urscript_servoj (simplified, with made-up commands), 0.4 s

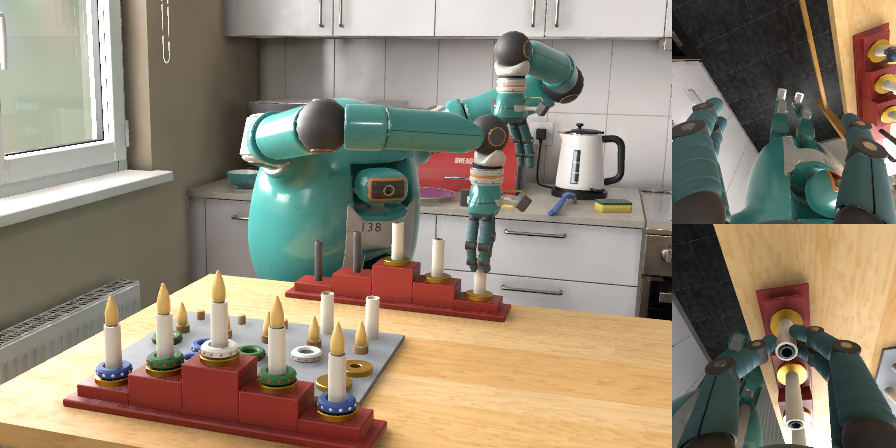R joints 105 43 -81 89 -79 86 -51, 481 -55 98, -1 1 -100, 47 -88 -1, 13, tips 0 -15 145, 12 14 147, -12 16 147. L joints 111 69 -62 117 -62 101 -1, 350 155 251, 1 0 -100, 19 -98 0, 126, tips 0 75 145, 12 -74 147, -12 -74 147. Torso joints 475. Base. Camera 1485 -1167 467, -78 60 -20, 61 79 1
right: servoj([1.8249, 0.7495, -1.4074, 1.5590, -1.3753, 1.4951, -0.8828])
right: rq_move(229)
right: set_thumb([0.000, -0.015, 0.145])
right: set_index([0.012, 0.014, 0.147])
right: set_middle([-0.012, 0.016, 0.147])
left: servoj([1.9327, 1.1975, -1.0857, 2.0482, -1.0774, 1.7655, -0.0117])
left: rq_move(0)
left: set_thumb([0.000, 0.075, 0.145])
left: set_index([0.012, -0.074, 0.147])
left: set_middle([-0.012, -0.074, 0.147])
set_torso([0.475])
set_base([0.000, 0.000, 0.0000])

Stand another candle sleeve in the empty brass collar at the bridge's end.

right: servoj([1.8467, 0.7599, -1.3913, 1.5533, -1.3541, 1.5218, -0.8898])
right: rq_move(221)
right: set_thumb([0.000, -0.018, 0.145])
right: set_index([0.012, 0.016, 0.147])
right: set_middle([-0.012, 0.018, 0.147])
